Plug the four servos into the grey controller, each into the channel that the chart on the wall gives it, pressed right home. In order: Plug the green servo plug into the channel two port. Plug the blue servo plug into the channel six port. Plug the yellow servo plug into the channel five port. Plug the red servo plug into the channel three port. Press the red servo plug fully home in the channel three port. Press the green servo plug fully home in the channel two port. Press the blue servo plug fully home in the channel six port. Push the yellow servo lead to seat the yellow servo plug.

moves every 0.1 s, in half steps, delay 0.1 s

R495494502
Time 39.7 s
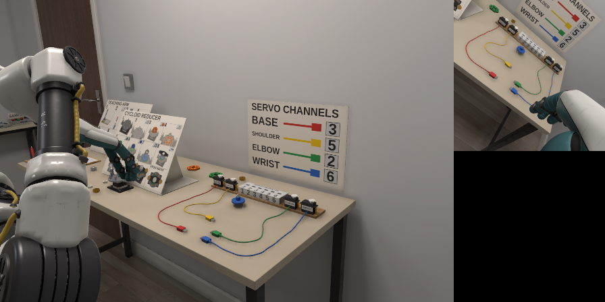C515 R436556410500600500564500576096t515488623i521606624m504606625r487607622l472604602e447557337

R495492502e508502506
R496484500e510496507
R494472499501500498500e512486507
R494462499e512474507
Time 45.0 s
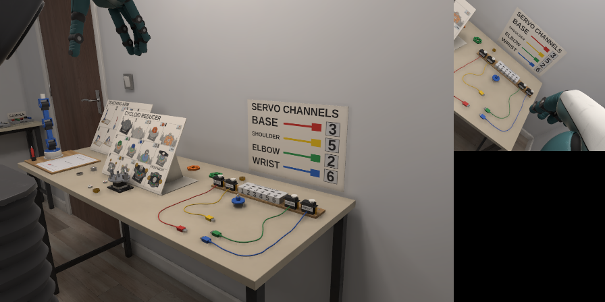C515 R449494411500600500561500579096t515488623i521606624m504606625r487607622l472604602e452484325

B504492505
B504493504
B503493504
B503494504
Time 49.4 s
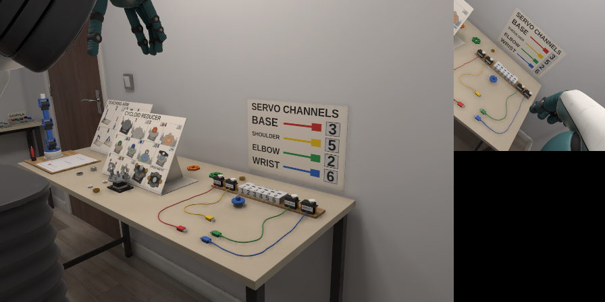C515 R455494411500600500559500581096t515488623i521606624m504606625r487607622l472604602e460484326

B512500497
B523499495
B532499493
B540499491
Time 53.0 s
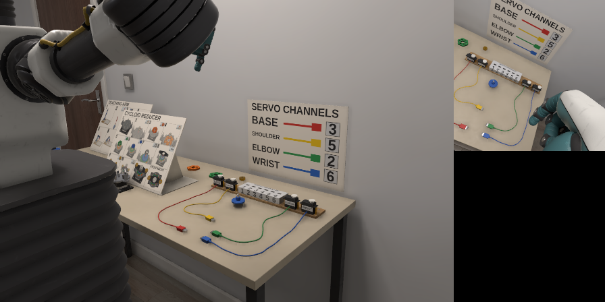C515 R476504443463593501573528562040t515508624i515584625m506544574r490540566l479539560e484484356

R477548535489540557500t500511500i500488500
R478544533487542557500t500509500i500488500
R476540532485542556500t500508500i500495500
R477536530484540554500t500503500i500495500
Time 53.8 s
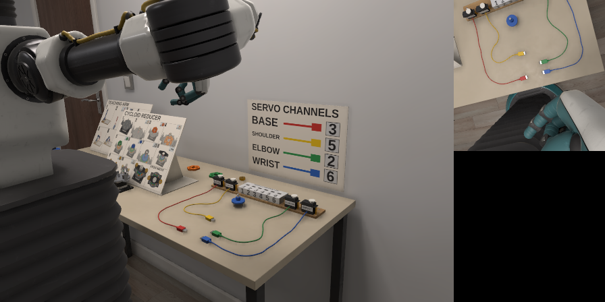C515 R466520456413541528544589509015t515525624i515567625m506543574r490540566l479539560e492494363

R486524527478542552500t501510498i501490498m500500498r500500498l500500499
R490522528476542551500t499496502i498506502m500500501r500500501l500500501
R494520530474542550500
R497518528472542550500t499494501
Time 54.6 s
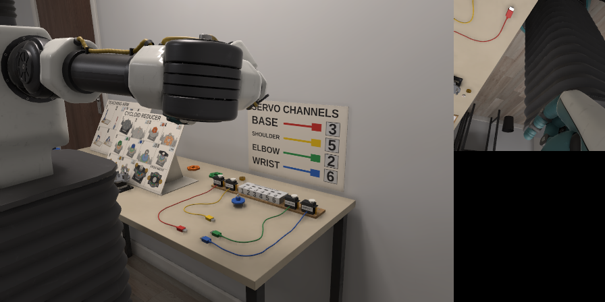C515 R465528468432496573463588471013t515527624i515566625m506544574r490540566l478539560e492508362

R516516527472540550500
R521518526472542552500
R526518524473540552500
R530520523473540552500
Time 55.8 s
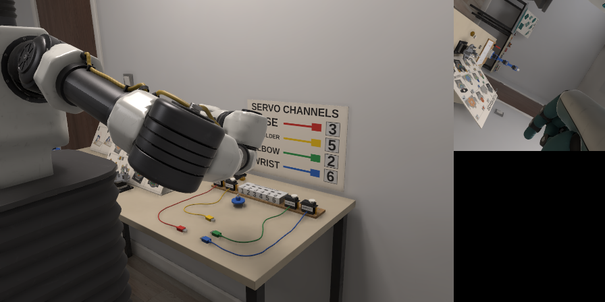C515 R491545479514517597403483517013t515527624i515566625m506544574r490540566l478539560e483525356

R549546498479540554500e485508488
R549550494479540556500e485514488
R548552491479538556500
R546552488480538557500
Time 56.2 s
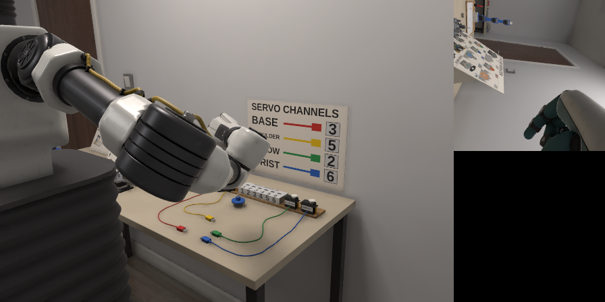C515 R501555477527538589422455543013t515527624i515566625m506544574r490540566l478539560e481526354

R541556485480538557500e474536491
R536558483480538557500e469542491
R530558481482538557500e477528492
R525562477482538559500e487508494
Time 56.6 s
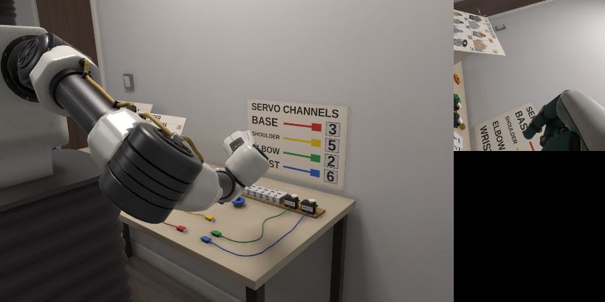C515 R511569472528564572466436569013t515527624i515566625m506544574r490540566l478539560e475533352

R517564476482534559500
R508562477482532557500
R499564478482532559500
R490562480483530562500
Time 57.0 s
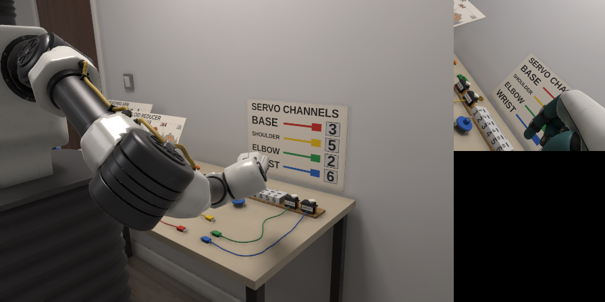C515 R513584466512581558513441580013t515527624i515566625m506544574r490540566l478539560e473534351

R481558483482528564500
R469554485482526564500
R459548490484522564500
R451540494485516562500
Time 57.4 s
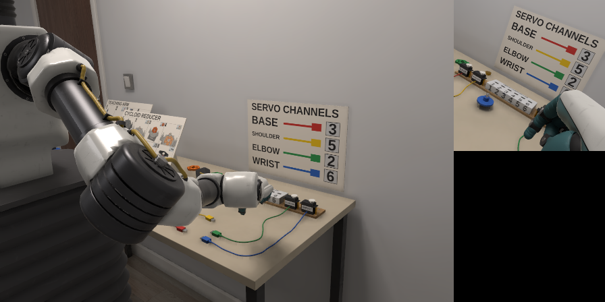C515 R507597462483586549551465579013t515527624i515566625m506544574r490540566l478539560e469539352

R449528499487512555500
R453518501489508545500
R461510503493504533500
R472504503494502523500
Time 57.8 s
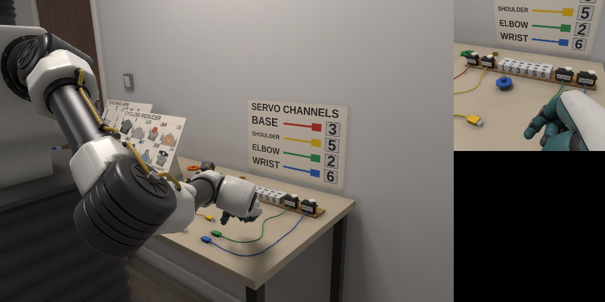C515 R496603461455577545566494575013t515527624i515566625m506544574r490540566l478539560e467543353

hold
R495498502
hold
hold
hold
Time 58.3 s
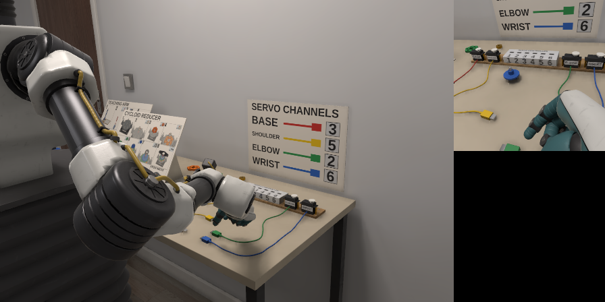C515 R494603461450575544566500575013t515527624i515566625m506544574r490540566l478539560e467543353

hold
R499496504
hold
R499496504
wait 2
R495510515
R490526528
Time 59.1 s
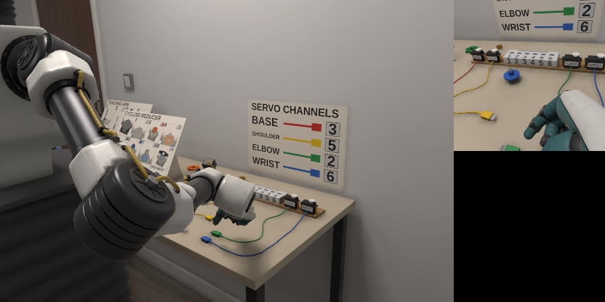C515 R494604462450575544566500575013t515527624i515566625m506544574r490540566l478539560e465546354

R488538534
R489544532500502500500
R492544525
R495540515500500500500
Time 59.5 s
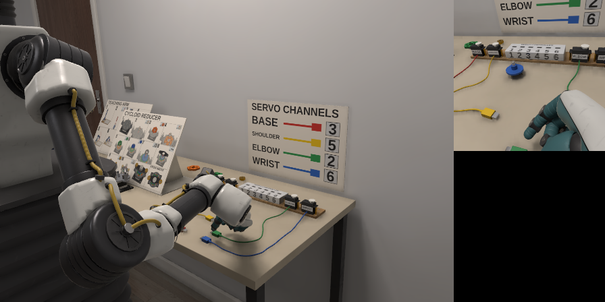C515 R491613469450574545567500574013t515527624i515566625m506544574r490540566l478539560e453564364

R497532508
R499522504
R499510504
hold
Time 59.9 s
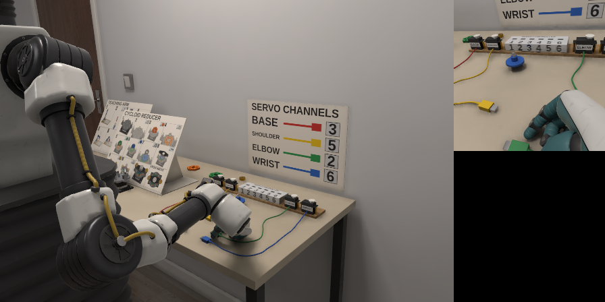C515 R491617470450574545566500575013t516526624i516566625m506544574r490540566l478539560e451567367

hold
R497502501i499501500
R498500499t499504500i500497500
hold
Ri500496500
Rt499504500i500496500
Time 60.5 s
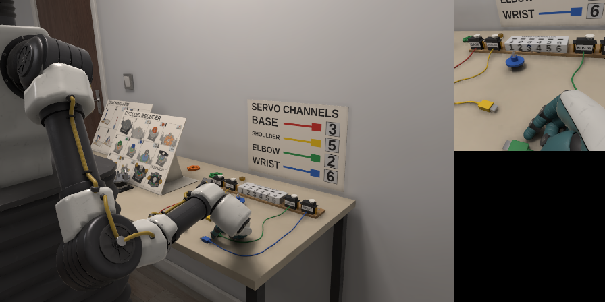C515 R491617469450574545566500575010t516529624i516565625m506544574r490540566l478539560e451567367

Ri500496500
Rt499504500i500495500
Rt498504500i500495500
Rt498504500i500494500
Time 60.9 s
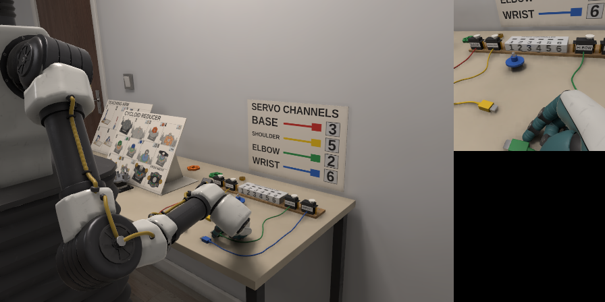C515 R491617469450574545567500575005t516532624i516561626m506543574r490540566l478539560e451567367

R497500501t499504499i500495498l501500499
Rt500510497i502489496m500500497r500501498l501500498
Rt501517494i503484493r500500497l501500497
Rt501517494i503484494m500500497
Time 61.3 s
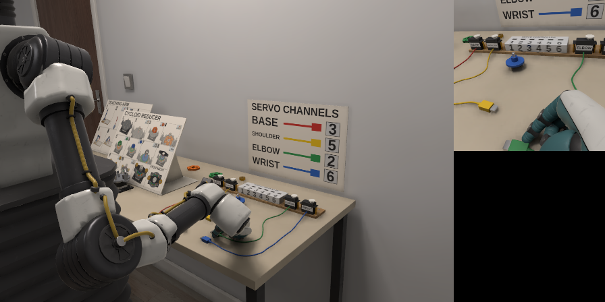C515 R491617469450574545566500575003t516533625i516559625m506544573r490540565l479539559e450567367

Rt501518494i503483494m500500497r500500497l501500497
Rt500517494m500500497r500500497
Rm500500497l501500498
Rm500500497r500500497l500500498
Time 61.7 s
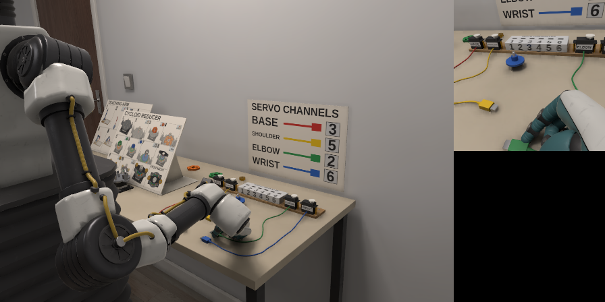C515 R491617469450574545566500575003t517533624i517559626m506544569r490540561l479539555e450567367

hold
R499496502m500500497r500501497l500500498
R501486503
R503472503501500498500t501514495i502485494m500500497r500501498l500501498
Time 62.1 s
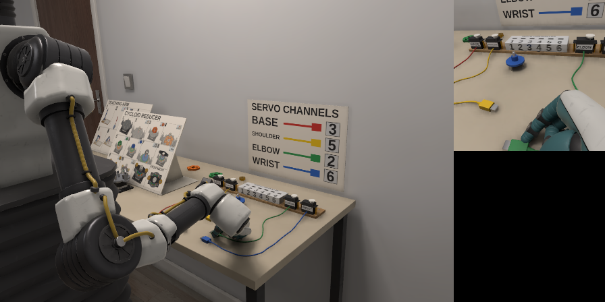C515 R491617469450574545566500575002t515534624i517559626m506544565r490540558l479539553e451567367

R506456506501496492500t501509498i500490497r500501498
R511446512501492485500t501507498i500492497m500501498
R522434522500486475500r499501499l500501499
R531428532501482466500t502508498m500501500r499502500
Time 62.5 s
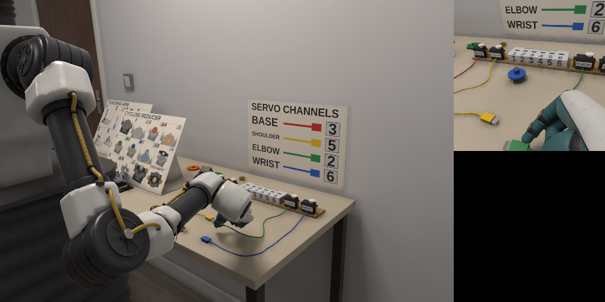C515 R494607471455579542562493578004t515533624i516559625m506545563r490541557l478541552e456564365

R538428543500476456500l500501500
R542434550500472451500
R540442556501470449500
R539448558501468449500
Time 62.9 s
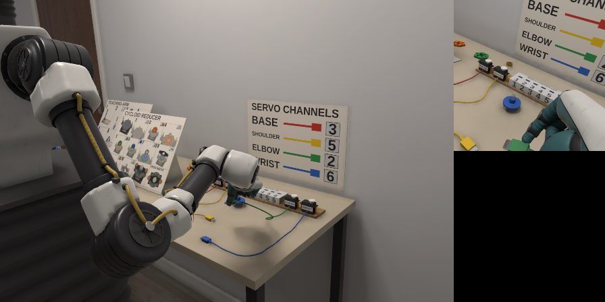C515 R504593481477591536540476588004t517532625i516559625m506545563r490543557l478542552e462567376

R534458560500468451500t500510497
R533462564500468451500t500509498
R529468569499466449500t500510497
R525474570498466451500r500500499
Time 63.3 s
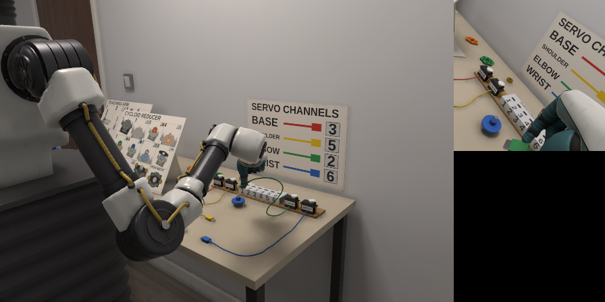C515 R512586494502595532508468594004t516533625i516559625m506545563r490543557l478542552e463573397

R519480572499466453500t500508498i501492498
R517484574501466454500
R512490574501466454500t500509497i501490497
R509494573500466456500
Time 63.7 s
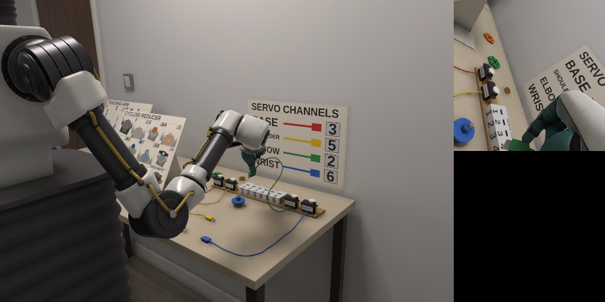C515 R518583509525590535474471592004t516533624i516560626m506545563r490543556l478542551e462575419

R504500575500466456500t500508498i501491498
R499506576500464456500t501510497i502490497
R497516575502466458500t501511497i502488496m500500499
R497524571503466461500t501513496i502486495
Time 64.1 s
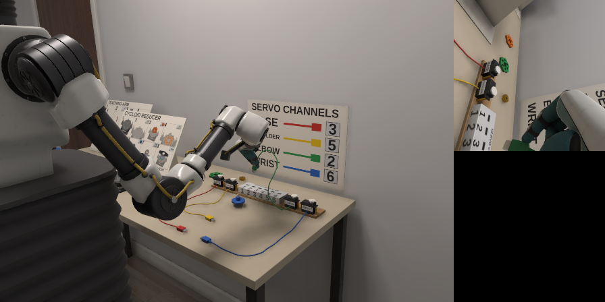C515 R519585526541580544444484582004t516533624i516559626m507545563r490543556l478542551e459572436

R492536565502468463500t501515495i502485494l500500499
R491546556503474467500t502517494i503484494
R491550539502482477500t502518494i503483494
R492548523501488485500
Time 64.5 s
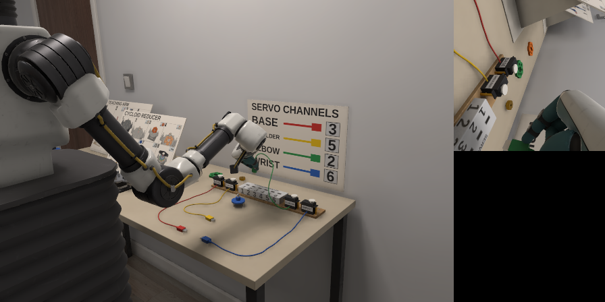C515 R519593537548570553429497570003t516533624i516559626m507545563r490543556l478542551e457570444

R494542513501492492500t501515495i502485494
R496530505t500509498i501490497
R497514501t500507498i501492497
Rm500500501l501500501
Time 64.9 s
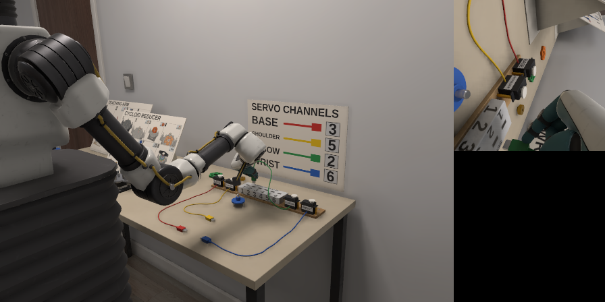C515 R518601540549567555425500566004t516533625i516559626m507545563r490543556l478542551e456570446

R496498499
hold
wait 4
R497496497
hold
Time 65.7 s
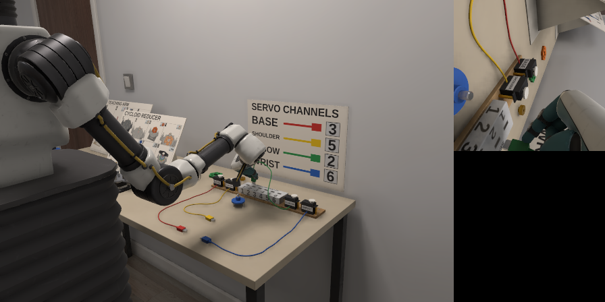C515 R518602540549567555425500567004t516533624i516559625m507545563r490543556l478542551e456570445

hold
hold
R498502499501496498500
R498510499501494496500
R498510499
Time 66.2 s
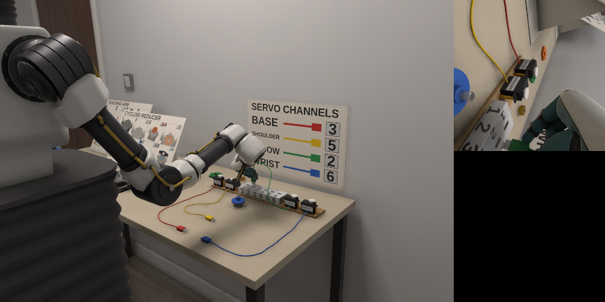C515 R518602539549567556424500565004t516533624i516559625m507545563r490543556l478542551e456570445

R496506501
R496504501
R496504501
R498502499503502503500
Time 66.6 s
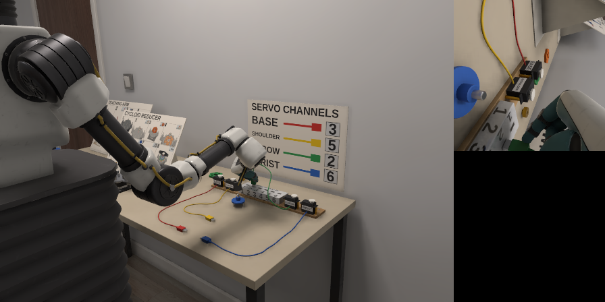C515 R518604539549566557424501565004t516533624i516559625m507545563r490543556l478542551e456570445

R498504499504504506500
Rt501510497
Rt502511497i502490497
R498500499t503513496i502488496
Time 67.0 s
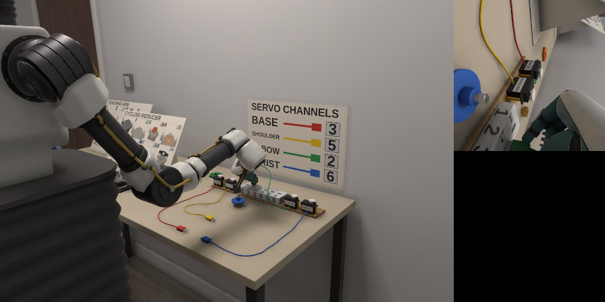C515 R518605539548566558425497566004t515533624i516560625m507545563r490543556l478542551e456570444

Rt503514495i502486495m500500499
R498500499497500501500t503516495i503483494
R498498499491500507500t503517495i503482494
R499496502482500515500
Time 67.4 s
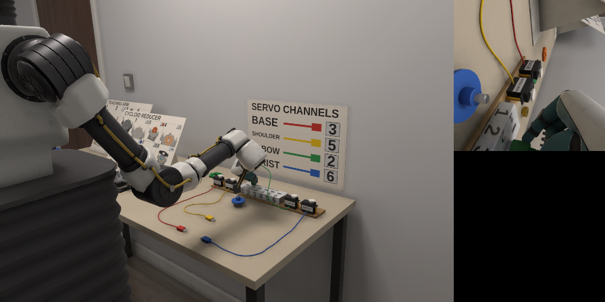C515 R518605539548567557425498566003t515534624i516559626m507545563r490543556l478542551e457569445

R501494503474498521500
R502494505471498522500
R502496505473500522500
R501496503478500520500t503511496i502487495l500500499
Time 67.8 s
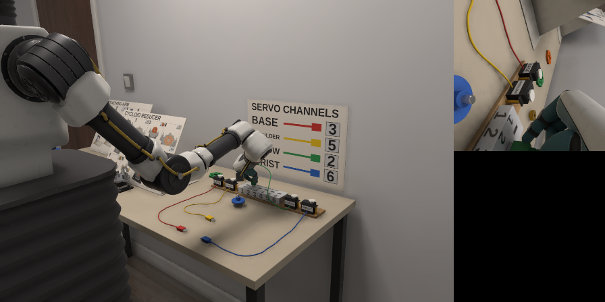C515 R518605540536582544425498566003t515534624i516559626m507545562r490543556l478542551e463561453

R498496499485500512500t503513496i502485495
Rt503515495i503484494
Rt503517494i503483494
hold
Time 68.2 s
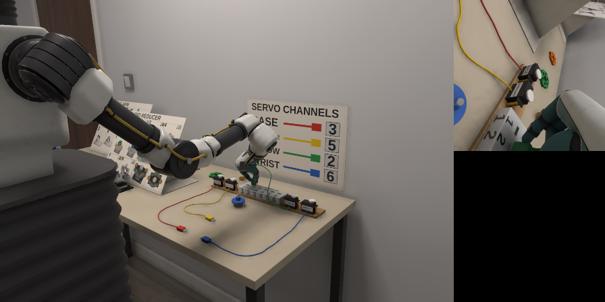C515 R518605540530588537425498566003t516534624i516559626m507545562r490543556l478542550e465558456

hold
R498500499502502501500t503520493i504479492l500500501
R499502497503504503500t504526489i505473488
R499504497504506506500t504527489i505472487
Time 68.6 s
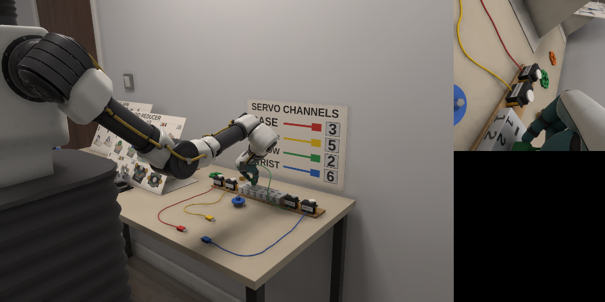C515 R518605540530588538425497567003t516534624i518559626m507545562r490543556l478542551e465558455

R499506497504506506500t505527488i503471486l501500500
R499508497506504506500
R499508496506502506500
R497510497501506503500
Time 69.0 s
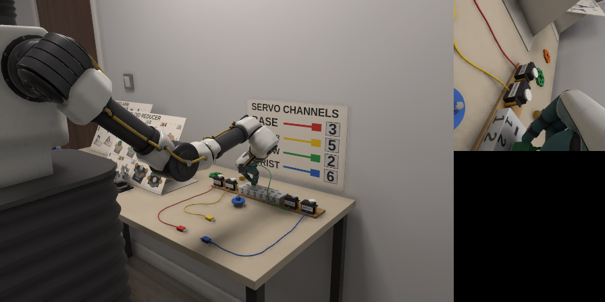C515 R519605539527587540428491569002t515535624i516559626m507545562r490543556l478542551e466559453

R496508501498512499500
R496508501499508502500
R497508497501502503500t503527489
R499508497501500503500
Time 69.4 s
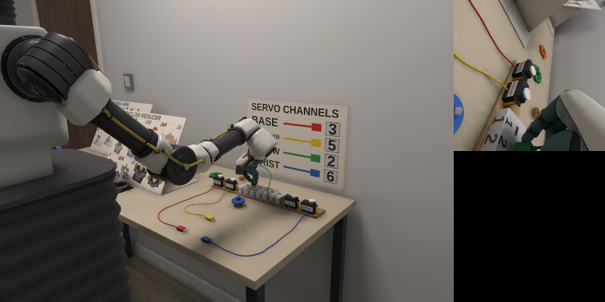C515 R518606539528587540432489572002t514535624i516559626m507545562r490543556l478542551e465560453

hold
hold
hold
R501508498501502503500
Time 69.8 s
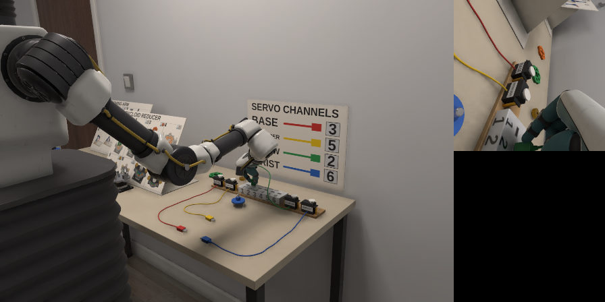C515 R518606540528587540432488572002t512535623i516559626m507545562r490543556l478542551e465560453

R501510496504504506500t507531486i506467483
R502512494506506506500i506466483
R502514494506506506500i507466482
R499516496504504506500t508531486
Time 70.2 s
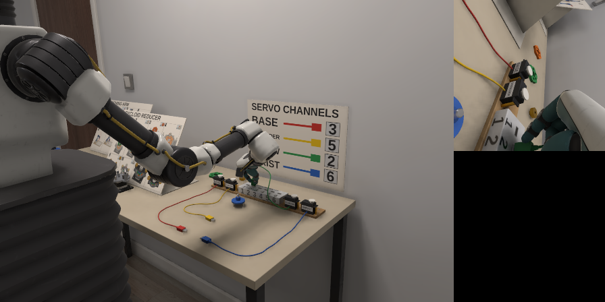C515 R519606539526586543434483573001t511536623i516560626m507545562r490543556l478542551e465562450

R501516496504500506500
R501516498499504502500
R498516499496510499500
R498518499
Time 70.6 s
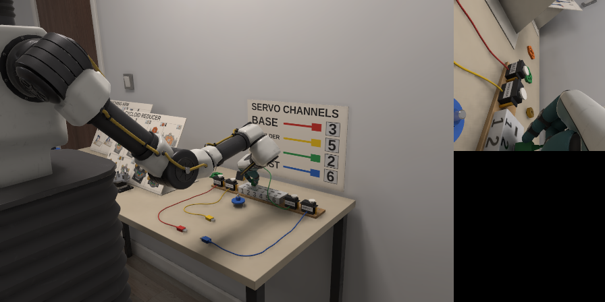C515 R519606539526586545437480575001t510537623i515560626m507545562r490543556l478542551e464563449

R499518496499500502500
hold
R501510498
hold
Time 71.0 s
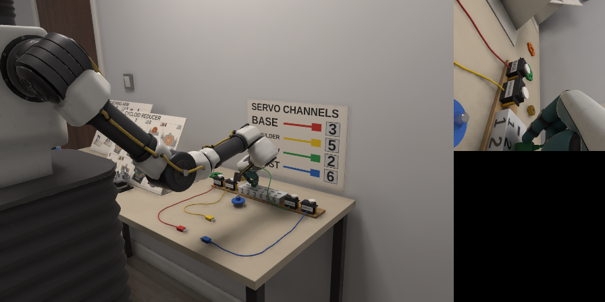C515 R518607539526586545438479575001t510536623i515560626m507545562r490543556l478542551e465563449

hold
R498502499t508528488i506468485m500500501
R498496499t506515495i503481493m500501503r500498503l501498502
R498494499t505500500i500497498m500500506r500499505l501498505
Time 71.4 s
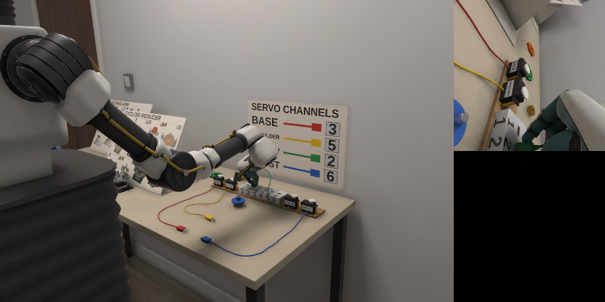C515 R518607539526586545438479575001t510536623i516560626m507545563r490543556l478542551e465563449

Rt504495501i499503499m500499506r500498506l501498508
R498496499500500500500t505495501i500504499m500499505l500499506
R496494499t504495501r500500502
R491486490t502498500m499500502r500500502l500500502
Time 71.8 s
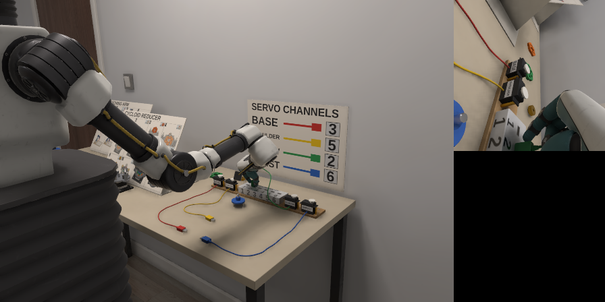C515 R518607539525586544438479576007t515531624i515563625m507544570r490541562l479539558e464563449

R481480481t499500500i500500501m499500502r500500502
R471472469t499501500m500500502r500500502
R468468459i500499500m500500502r500500502
R483466445501508504500m500500502
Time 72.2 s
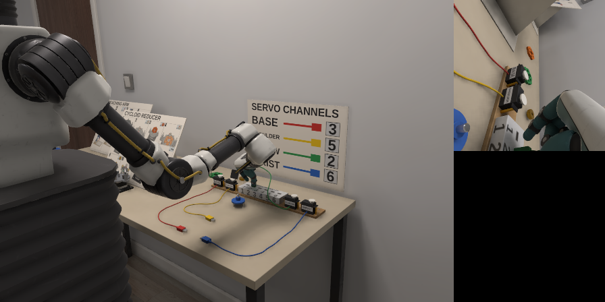C515 R514603534525586544438479576009t515530624i515564626m506544572r490541565l478539560e460569442

R506466432501516509500t500496500i500503500
R519464414502524513500
R518462398500528517500t500497500i499503500m500499501
R509466389500530519500
